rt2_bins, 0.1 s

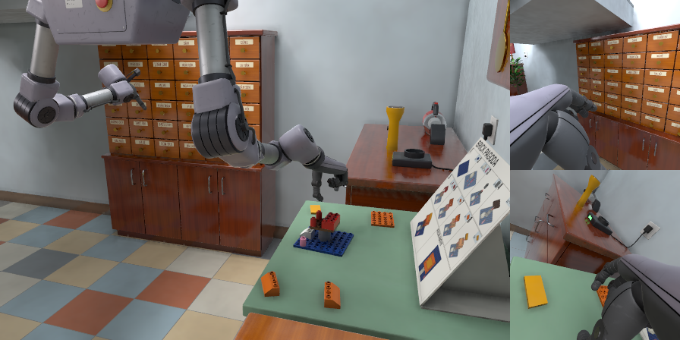R 350 -406 89, 16 -9 -98, 88 -44 18, 38, tips 15 10 119, 24 83 121, 5 43 74, -11 40 66, -27 38 59. L 511 436 294, 66 -9 -75, -46 -83 -30, 96, tips 15 12 123, 26 -105 124, 5 -106 125, -16 -106 122, -40 -102 103. Base. Camera -745 -730 496, 85 44 -29, 46 -89 -1

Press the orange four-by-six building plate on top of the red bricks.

0 131 121 125 129 124 115 172 128 133 127 127 124 127 128 128 126 128 128 127 128 128 128 128 128 128 128 128 128 0 128 128 128 128 128 128 128 128 128 128 128 128 128 128 128 128 128 128
